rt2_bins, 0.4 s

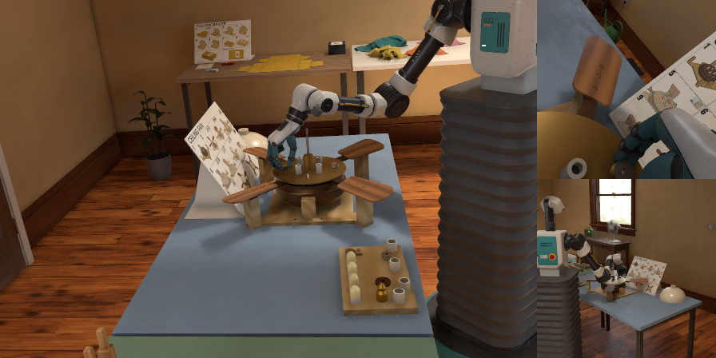R 532 -413 892, 2 5 -100, 97 -26 1, 16, tips 14 30 124, 23 60 125, 7 63 125, -10 43 56, -22 42 51. Base. Camera 1526 898 1524, -53 -76 -38, -79 61 -9

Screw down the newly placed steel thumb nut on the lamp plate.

0 128 127 128 129 129 110 252 126 117 133 129 133 130 128 133 131 128 128 128 128 128 128 128 128 128
